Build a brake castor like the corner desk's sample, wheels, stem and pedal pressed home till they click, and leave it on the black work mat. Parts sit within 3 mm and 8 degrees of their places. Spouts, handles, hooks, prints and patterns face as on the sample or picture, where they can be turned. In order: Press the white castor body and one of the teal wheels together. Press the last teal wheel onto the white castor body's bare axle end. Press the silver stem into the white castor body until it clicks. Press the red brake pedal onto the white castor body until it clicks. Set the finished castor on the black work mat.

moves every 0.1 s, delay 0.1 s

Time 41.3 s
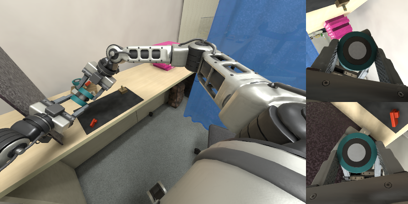C542 R429565344429568481570569482061e539525344 L424569337521520596423443529061e391567216

R501498498
R504498502499499500500
R504496504
R505495505
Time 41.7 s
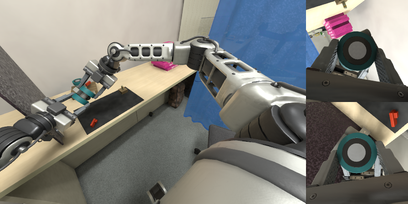C542 R431564345429568480571569483061e541525344 L425568338521519596423443528061e392568218

hold
R502498503
hold
hold
R500500500500500500500
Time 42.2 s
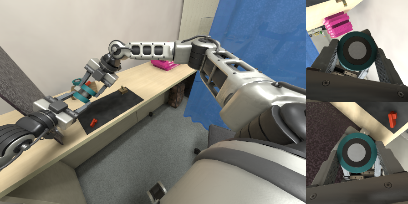C542 R431563346429568480571569483061e541525344 L426567339521519596423443528061e392568219

hold
hold
hold
hold
R500500500500500500500
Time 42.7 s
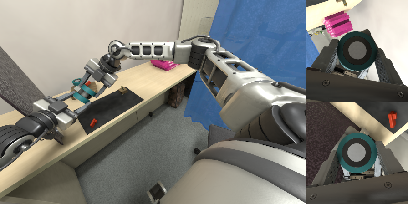C542 R431563346430568481571568483061e541525344 L426568339522518596423443528061e392568218

hold
hold
hold
R500500500500500500514
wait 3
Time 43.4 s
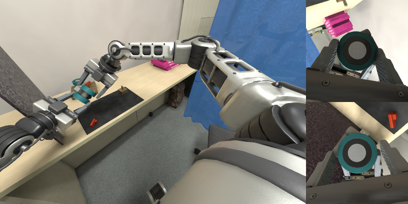C542 R431564346429568481571568483075e541525344 L426568339522518596423443528061e392567218

R501499500
R505495502499499501500
R510491505
R516489509500500499500
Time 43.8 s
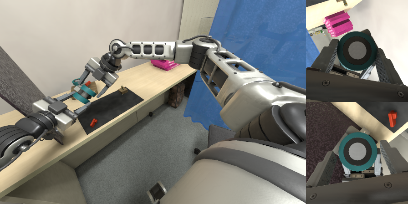C542 R433562347429568480570569483075e543525344 L426568339522518596423443528061e392567218

R519488512503500497460
R518498519507500494460
R514510524510500490471 L500499500500500501500
R510518529512500488500 L501499500501501504500
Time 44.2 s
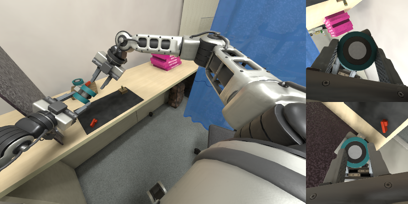C542 R440561354435575486576564489034e546522344 L426568339522518596423443529061e392567218

R508520530514500487500 L502497499502503509500
R508520531515500487500 L502496498502504513500
R507520531515501487500 L503495497502505516500
R507520531514501486500 L503496497502505518500
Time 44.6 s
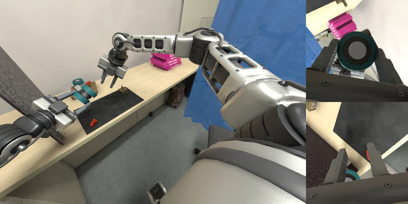C542 R444570368451587503587549501034e539520344 L427566338524520595436429531061e389563218

R506519531514501486500 L503495498502505518500
R506519531514500487500 L503495498502506518500
R506519531515500487500e477497496 L503495498502506518500
R505518531515501487500 L503495498502505518500
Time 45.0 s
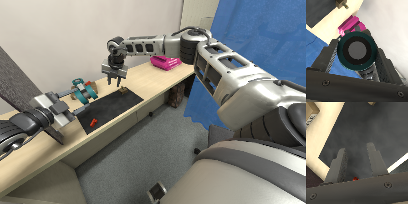C542 R446578381469592522595530509034e530519342 L428564337526524594461414533061e386555219

R503516530515501487500 L503495498502505518500
R503518530514500487500 L503495498502506518500
R502518530514500487500 L503495498502506518500
R501517527512501489500 L503495497502505517500
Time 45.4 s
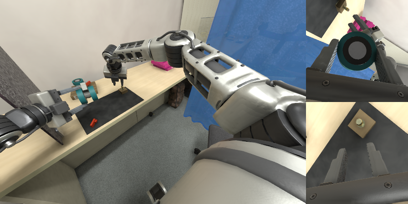C542 R448585394487590542599508512034e518522339 L430562336526529592488406532061e384547221

R500516522509501492500 L502496497502505516500e497483502
R500512514505500496500 L502497498502504512500e498486502
R500507507 L502498500501502508500
L501499500
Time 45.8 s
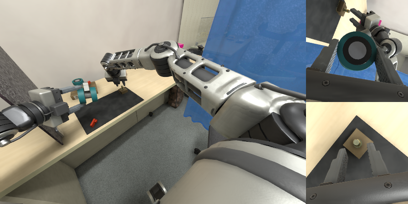C542 R448591401494587550599500512034e511527337 L431561336525531591508405531061e383542221

hold
hold
hold
R500502501 L500499500
R500505502
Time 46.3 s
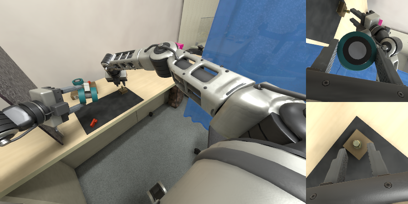C542 R448591401494587550599500512034e511527337 L431561336525532591508405531061e383542221

R499509504500499500500 L500499500501501500500
R499512507
R499514508 L500500500500500500500
R499514507
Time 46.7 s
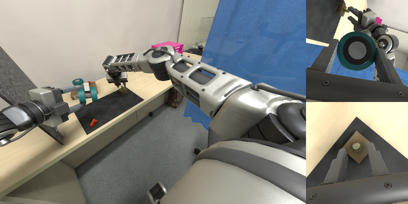C542 R447595403494587549599500513034e508532335 L430561336526531591509405530061e383542221

R499510506
R499506504
hold
hold
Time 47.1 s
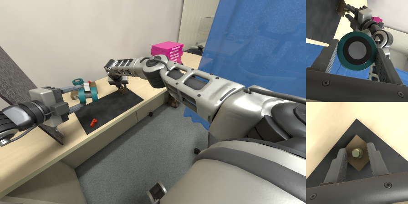C542 R447599406494587549599500513034e505536333 L431561336526532591509405530061e383542221

hold
R500500500500500500466
hold
hold
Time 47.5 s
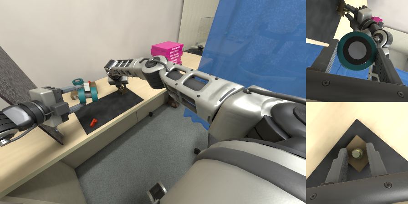C542 R447599406493587549599500513012e504536333 L431561336526532591509405530061e383542221

hold
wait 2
R500495500 L499500500501500502500
R500489500 L499500501501501504500
R501480500 L499499502501502507500
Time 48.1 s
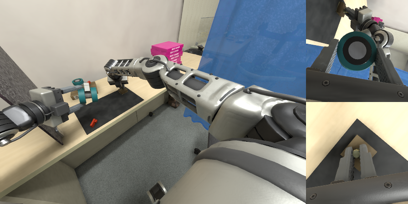C542 R447597406493587549599500513011e505535333 L430561336525532591512405530061e383542221

R500473498499501500500 L499499504501503510500
R499470494496502501500 L499499504501504511500
R498472488493503502500 L499500504502504512500
R497474481489505504500 L499500504502504512500
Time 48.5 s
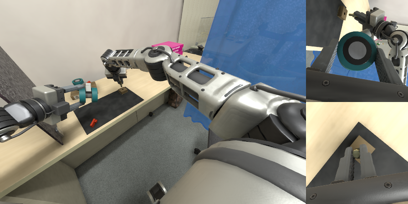C542 R447585403493589545599502510011e507527335 L430561338525534591528408527061e383537224

R496476475486507505500 L499499504502504512500
R495477472484508506500 L499499504501503512500
R495477473483508506500 L499500504501503513500
R494477473483507506500 L499499505502504513500
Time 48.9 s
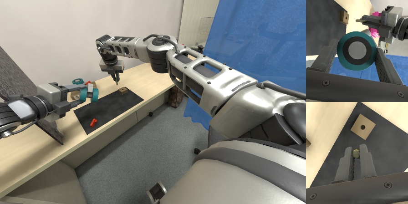C542 R445575392489596525599512498011e508522335 L430561339523537590546415523061e384533226

R493477472484507506500 L498499505502504512500
R493476473484508506500 L498500504502504512500
R494476473483508506500 L499500504501504512500
R493477473483507505500 L499500504501503513500
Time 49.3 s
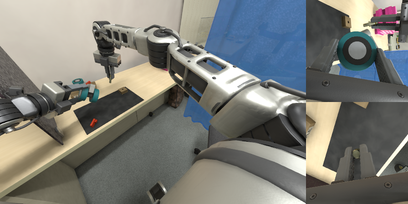C542 R442565380482598502597518483011e508518334 L429562341521539590563424518061e385528229

R492476473484507505500 L499499504502503512500
R491477472484507506500 L498499503502503510500
R491481472485507506500 L499499503501503508500
R491488475488506504500 L500499502500502505500
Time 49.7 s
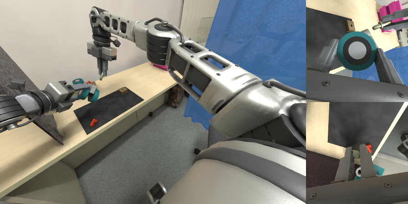C542 R438555368473595482593520468011e508516334 L428561343519540589575435514061e385525231

R491494479491504503500 L500499501
R494499487
R497503494 L500500500501500500500
hold
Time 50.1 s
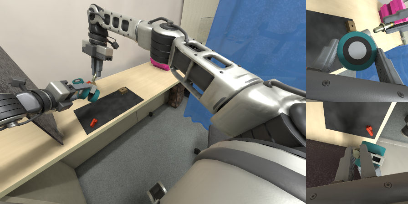C542 R435554362470592476591520463011e510516335 L428561343519541589576436513061e386525231

hold
L500499500500500500500
L500500500
hold
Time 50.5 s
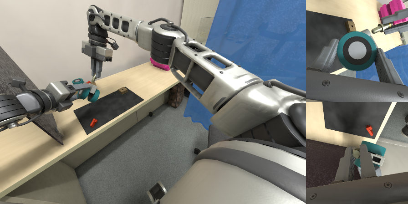C542 R435555362470592476591520463011e510516335 L428561343519541589576436513061e386525231

R499501498
R498501496
R497503496
R497504496
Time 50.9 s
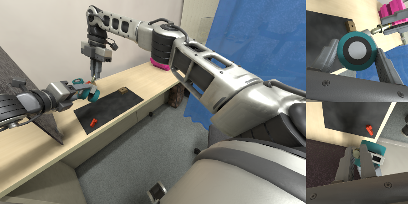C542 R435555361470592476591520464011e510516335 L428562343519541589576436513061e386525231

R497504495
R498504495
R498504495
R497505494500500500500
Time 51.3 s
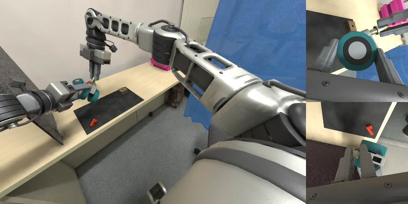C542 R433557359470592476591520464011e511517336 L428561343519541589576436513061e386525231

R496504495
R497504495
R497504494
R496504493
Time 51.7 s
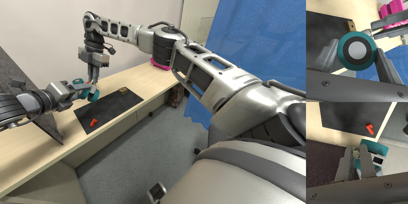C542 R432559357470593477591520463011e511518336 L428562343519541589576436513061e386525231

R495505491
R494506489
R493507487
R492507485
